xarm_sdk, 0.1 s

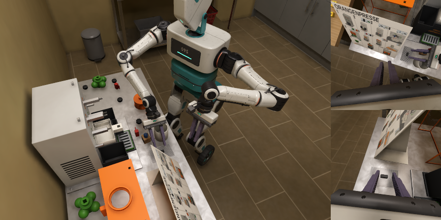R 488 132 74, 27 56 -78, 90 -44 0, 47. L 459 328 317, 26 1 -97, 1 -100 -1, 17. Base. Camera 987 642 1190, -48 -45 -75, -68 73 0
right.set_servo_cartesian([488.4, 131.8, 74.3, 179.9, -38.3, 64.0])
right.set_gripper_position(309)
left.set_servo_cartesian([458.5, 328.3, 316.6, -179.6, -15.0, 0.2])
left.set_gripper_position(112)
base.move(0.0, 0.0, 0.0)

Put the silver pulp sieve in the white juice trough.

right.set_servo_cartesian([488.5, 139.8, 48.4, 179.6, -37.9, 64.7])
left.set_servo_cartesian([458.7, 328.5, 316.3, -179.6, -14.9, 0.2])
